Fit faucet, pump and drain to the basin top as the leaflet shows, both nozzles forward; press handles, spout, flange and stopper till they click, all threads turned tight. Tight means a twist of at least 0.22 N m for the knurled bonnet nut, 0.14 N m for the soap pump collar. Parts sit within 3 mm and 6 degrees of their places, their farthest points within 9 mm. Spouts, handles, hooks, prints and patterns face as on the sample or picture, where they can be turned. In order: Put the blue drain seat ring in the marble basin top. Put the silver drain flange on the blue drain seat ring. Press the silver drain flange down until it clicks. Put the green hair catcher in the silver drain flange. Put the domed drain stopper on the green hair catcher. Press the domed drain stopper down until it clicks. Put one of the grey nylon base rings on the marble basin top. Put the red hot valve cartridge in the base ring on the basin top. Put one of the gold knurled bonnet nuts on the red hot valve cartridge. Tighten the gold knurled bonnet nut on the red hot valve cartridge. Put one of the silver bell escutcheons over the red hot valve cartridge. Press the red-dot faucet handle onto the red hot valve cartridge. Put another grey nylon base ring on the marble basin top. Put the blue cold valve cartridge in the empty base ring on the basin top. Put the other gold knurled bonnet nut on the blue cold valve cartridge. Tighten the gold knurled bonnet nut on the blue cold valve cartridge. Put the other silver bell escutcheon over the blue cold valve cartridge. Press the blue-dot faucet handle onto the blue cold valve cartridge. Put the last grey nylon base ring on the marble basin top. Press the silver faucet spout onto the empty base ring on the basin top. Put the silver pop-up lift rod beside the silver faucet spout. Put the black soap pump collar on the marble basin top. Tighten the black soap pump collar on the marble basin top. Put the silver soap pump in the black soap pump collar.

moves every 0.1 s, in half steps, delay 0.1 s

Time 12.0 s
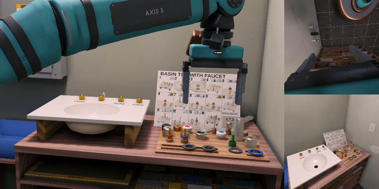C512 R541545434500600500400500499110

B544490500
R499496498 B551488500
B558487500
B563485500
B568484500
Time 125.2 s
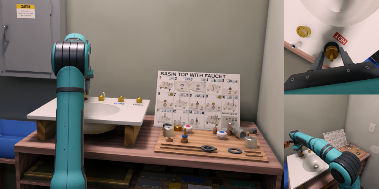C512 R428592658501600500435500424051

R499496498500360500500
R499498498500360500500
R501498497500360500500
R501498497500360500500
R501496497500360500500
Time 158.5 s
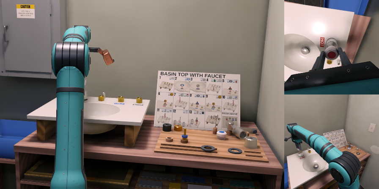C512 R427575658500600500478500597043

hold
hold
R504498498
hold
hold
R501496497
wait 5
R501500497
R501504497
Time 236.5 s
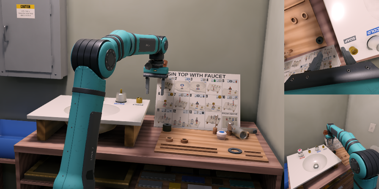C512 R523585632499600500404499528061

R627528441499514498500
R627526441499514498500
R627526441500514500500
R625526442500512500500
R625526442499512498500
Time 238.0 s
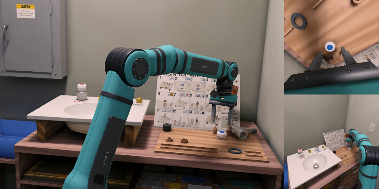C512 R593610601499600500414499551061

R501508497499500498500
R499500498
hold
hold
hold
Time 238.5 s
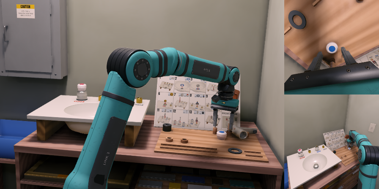C512 R593612601500600500414500551061

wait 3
R497496499
hold
hold
R497508497
R497520497
R497538497
R497546499
R497542499
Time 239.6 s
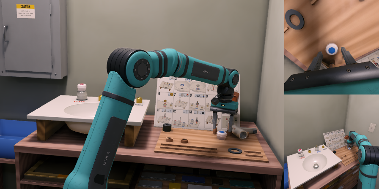C512 R593616601500600500414500551061

R497530499
hold
hold
hold
R499498498500500500473
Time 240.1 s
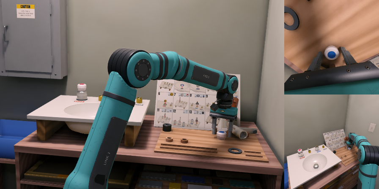C512 R593621601500600500414500551061

hold
hold
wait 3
R497482499
R494466500
R477438507
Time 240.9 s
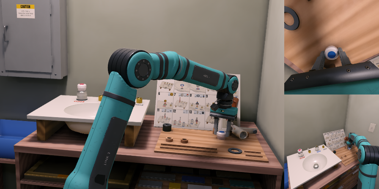C512 R593621601500600500414500551043

R453418517
R422410532
R400416541
R383430548500498500500
R376440551
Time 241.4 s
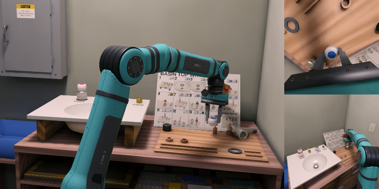C512 R578604607500600500414500551043

R373448554
R373450554501498502500
R372452552
R372450552501498502500
R372450552500498500500
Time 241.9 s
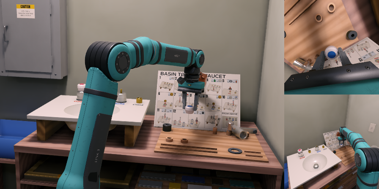C512 R555596618500600500413500550043

R370450553500496500500
R371452555
R370450553
R372450552503498501500
R372450552
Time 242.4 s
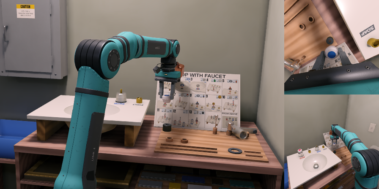C512 R529586629500600499412501548043

R372452552501498502500
R373452554
R373452554500498500500
R372452552500498500500
R370454553
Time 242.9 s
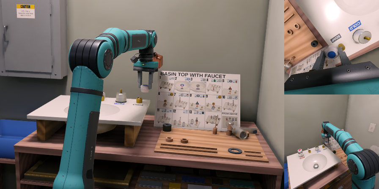C512 R504577640500600500412500547043

R372460552501498502500
R383480548501498502500
R402498540
R433516525
R462522513
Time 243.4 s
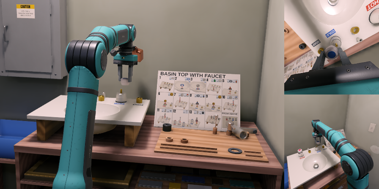C512 R480572650500600500411500546043

R484516504
R496508500
hold
hold
hold
hold
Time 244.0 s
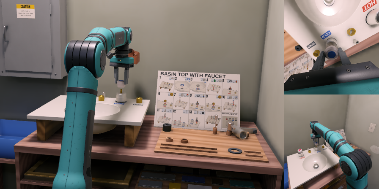C512 R477575652500600500411500546043

hold
R501498497
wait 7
R498500496500498500500
R498504496
R498508496
R499510498
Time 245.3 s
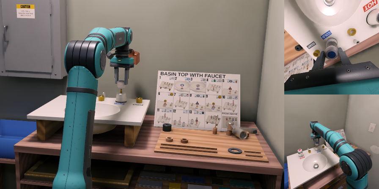C512 R477576651500600500411500545043

R499510498
R499510498
R499510498
R499510498
R499512498
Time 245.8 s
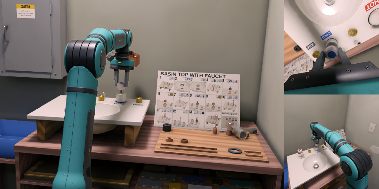C512 R477578651500600500411500545043

R499514498
R499512498
R499510498
R498508496
hold
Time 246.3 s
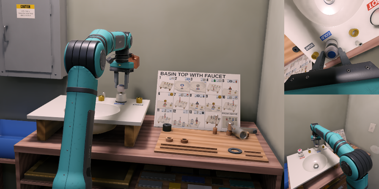C512 R477581651500600500411500545043

hold
hold
R501504497
R501512497
R501518497
R499524498
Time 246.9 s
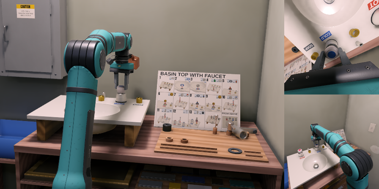C512 R477582651500600501411499545043

R499528498
R499530498
R500530496
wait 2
R501522497
R500512496
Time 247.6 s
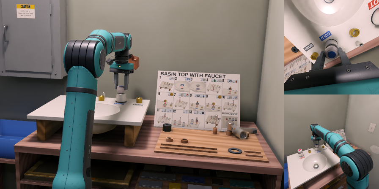C512 R477582651500600501411500545043

R500506496
R500502496498500501515
hold
hold
hold
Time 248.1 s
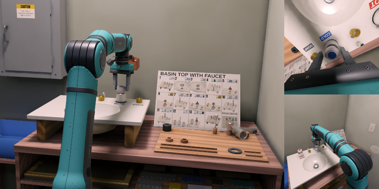C512 R477583651500600500411500545058

hold
hold
R499484498
R501468497
R508444493
R523432482502496499500
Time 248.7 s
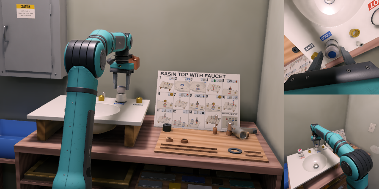C512 R477581651500600500411500545058

R554442458502488499500
R586466435500482500500
R610498416500476500500
R624518408500474500515
R627532405499474498500
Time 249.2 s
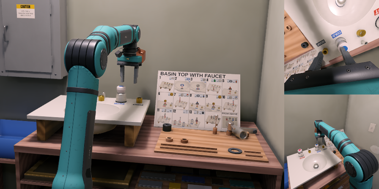C512 R489572643499600500407499537058

R629538404499474498500
R628540402499474498500
R628542402499474498500
R628540402502472499500
R627542405501472497500
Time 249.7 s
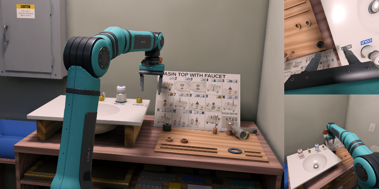C512 R516580624500600500402500519073

R627540405501472497500
R627540405499474498500
R629540404499474498500
R629542404500474500500
R629542404499474498500
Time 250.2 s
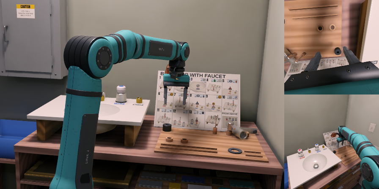C512 R542589605500600500400500500073

R628542402499474498500
R629540404499474498500
R629540404499474498500
R627542405499472498500
R627546405499474498500
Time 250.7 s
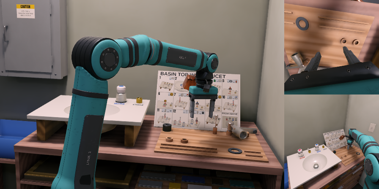C512 R571599583499600501402500479073

R623554409499474498500
R612562415499478498500
R589570433499482498500
R566570451499486498500
R538558471
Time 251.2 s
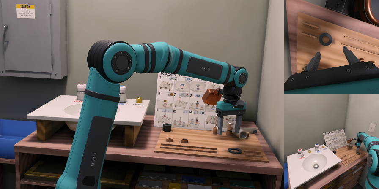C512 R593610568500600501407500464073

R519542484
R506522493
hold
R499502498500500500500
hold
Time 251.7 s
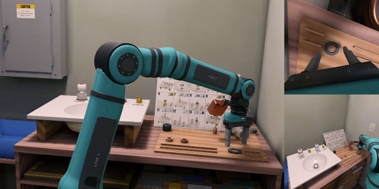C512 R598619564500600500408500461073

R497498499
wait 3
R497496499
hold
hold
R497506499
R497514499
R497526499
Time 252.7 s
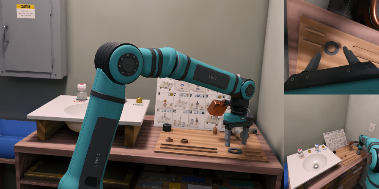C512 R598619564500600500408500461073

R497532499
R499528498
R499522498
hold
hold
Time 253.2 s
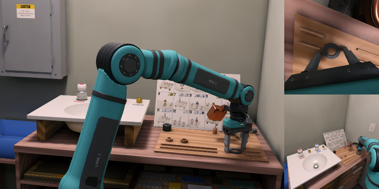C512 R598625564500600500408500461073

hold
R497498499500500500477
hold
hold
hold
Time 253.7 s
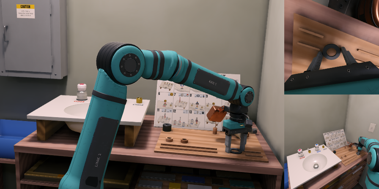C512 R598625564500600500408500461055

hold
hold
R499498498500500500490
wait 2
R497484499
R494470500
R475444512
R452426526
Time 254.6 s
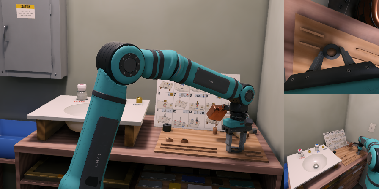C512 R598623564500600500408500461055

R420420548
R394424563
R377434574
R370440579
R368444580
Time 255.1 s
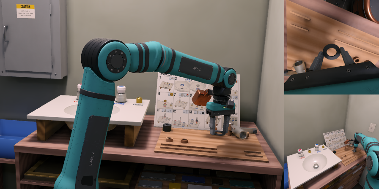C512 R577608577501600500408500461055

R367444581
R367444581
R366444579
R367444581
R367444581
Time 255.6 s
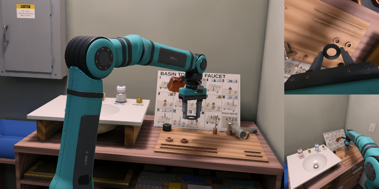C512 R551597594501600500408501461055

R367444581
R366444579
R367444581
R367444581501498502500
R365446581
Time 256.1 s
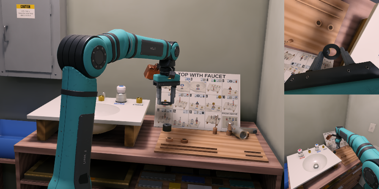C512 R527587608501600500408501461055

R365448581
R365450581501500502500
R365452581
R364454584
R364460584
